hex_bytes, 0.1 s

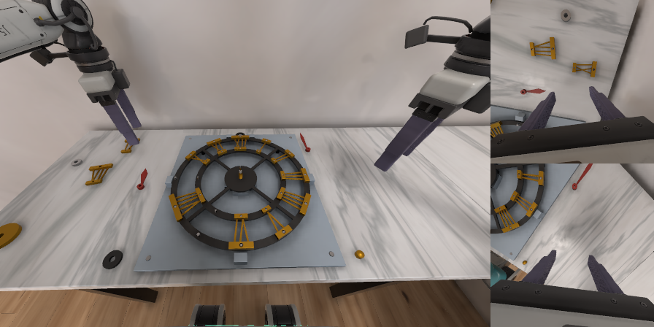R 319 239 254, 0 100 0, 85 0 52, 77. L -326 280 403, 1 100 0, -36 1 93, 82. Base. Head 0 46. Camera 356, 0 72 70, 100 0 0

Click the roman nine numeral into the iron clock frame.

80080080080080080065A8BC87C8667FE8068C65BA800800800800800
